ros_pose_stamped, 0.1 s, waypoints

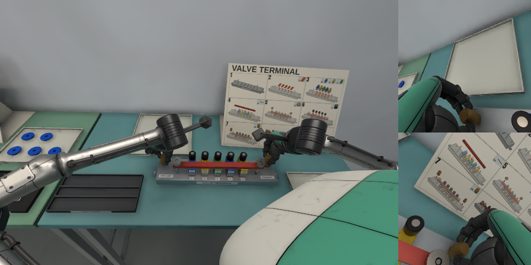R 510 -89 66, -1 0 -100, 99 -13 -1, 17, tips 15 31 124, 23 64 125, 6 64 125, -10 40 60, -21 40 54. L 509 246 63, -2 0 -100, -84 -54 1, 17, tips 14 -31 124, 24 -64 125, 6 -63 125, -10 -43 56, -22 -42 51. Base. Camera 121 159 535, 73 -3 -68, -1 -100 4
right_pose: {position: {x: 0.5104, y: -0.0889, z: 0.0662}, orientation: {x: -0.750, y: -0.661, z: 0.004, w: 0.007}}
right_gripper: {position: 0.0172}
right_thumb: {thumb_x: 0.0150, thumb_y: 0.0315, thumb_z: 0.1237}
right_index: {index_x: 0.0235, index_y: 0.0635, index_z: 0.1252}
right_middle: {middle_x: 0.0056, middle_y: 0.0639, middle_z: 0.1246}
right_ring: {ring_x: -0.0096, ring_y: 0.0400, ring_z: 0.0595}
right_little: {little_x: -0.0213, little_y: 0.0402, little_z: 0.0541}
left_pose: {position: {x: 0.5090, y: 0.2461, z: 0.0627}, orientation: {x: 0.876, y: -0.482, z: -0.008, w: 0.002}}
left_gripper: {position: 0.0168}
left_thumb: {thumb_x: 0.0139, thumb_y: -0.0313, thumb_z: 0.1240}
left_index: {index_x: 0.0240, index_y: -0.0637, index_z: 0.1251}
left_middle: {middle_x: 0.0056, middle_y: -0.0626, middle_z: 0.1246}
left_ring: {ring_x: -0.0100, ring_y: -0.0430, ring_z: 0.0555}
left_little: {little_x: -0.0220, little_y: -0.0418, little_z: 0.0507}
base: {forward: 0.0000, left: 0.0000, turn_left: 0.000}

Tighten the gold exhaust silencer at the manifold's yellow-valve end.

right_pose: {position: {x: 0.5109, y: -0.0881, z: 0.0664}, orientation: {x: -0.894, y: -0.449, z: 0.009, w: 0.001}}
right_gripper: {position: 0.0027}
right_thumb: {thumb_x: 0.0176, thumb_y: 0.0474, thumb_z: 0.1186}
right_index: {index_x: 0.0220, index_y: 0.0543, index_z: 0.1224}
right_middle: {middle_x: 0.0059, middle_y: 0.0575, middle_z: 0.1220}
right_ring: {ring_x: -0.0096, ring_y: 0.0406, ring_z: 0.0575}
right_little: {little_x: -0.0213, little_y: 0.0411, little_z: 0.0525}
left_pose: {position: {x: 0.5104, y: 0.2448, z: 0.0627}, orientation: {x: 0.725, y: -0.689, z: -0.007, w: 0.004}}
left_gripper: {position: 0.0019}
left_thumb: {thumb_x: 0.0162, thumb_y: -0.0448, thumb_z: 0.1201}
left_index: {index_x: 0.0220, index_y: -0.0542, index_z: 0.1221}
left_middle: {middle_x: 0.0061, middle_y: -0.0560, middle_z: 0.1218}
left_ring: {ring_x: -0.0102, ring_y: -0.0432, ring_z: 0.0554}
left_little: {little_x: -0.0212, little_y: -0.0408, little_z: 0.0513}
base: {forward: -0.0005, left: -0.0005, turn_left: -0.001}
